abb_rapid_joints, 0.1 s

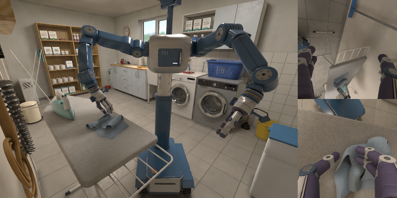R joints 141 67 105 -52 -48 -58, 400 -396 936, -11 34 -93, 56 80 22, 31, tips 0 -25 145, 12 24 146, -12 24 147. L joints 108 4 54 46 -52 110, 729 128 1011, 20 -57 -79, 75 -43 50, 126, tips 0 75 145, 12 -74 147, -12 -74 147. Torso joints 838. Camera 1152 -136 1296, -94 -1 -34, -1 100 0
T_ROB_R: MoveAbsJ [140.5,67.0,104.6,-51.6,-48.4,-57.6], vmax, fine, tool0;
T_ROB_R: g_MoveTo 31.5;
T_ROB_R: Set_thumb [0.0,-24.6,145.4];
T_ROB_R: Set_index [11.5,24.1,146.3];
T_ROB_R: Set_middle [-11.5,23.8,146.7];
T_ROB_L: MoveAbsJ [108.4,4.0,54.4,46.4,-51.9,110.4], vmax, fine, tool0;
T_ROB_L: g_MoveTo 126.1;
T_ROB_L: Set_thumb [0.0,75.1,145.4];
T_ROB_L: Set_index [11.5,-74.1,146.5];
T_ROB_L: Set_middle [-11.5,-74.1,146.5];
Set_torso [837.7];

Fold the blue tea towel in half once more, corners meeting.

T_ROB_R: MoveAbsJ [137.7,67.3,103.8,-49.8,-44.7,-62.6], vmax, fine, tool0;
T_ROB_R: Set_thumb [0.0,-24.7,145.4];
T_ROB_R: Set_index [11.5,24.3,146.2];
T_ROB_R: Set_middle [-11.5,23.5,146.6];
T_ROB_L: MoveAbsJ [108.3,4.1,54.3,46.4,-51.9,110.4], vmax, fine, tool0;
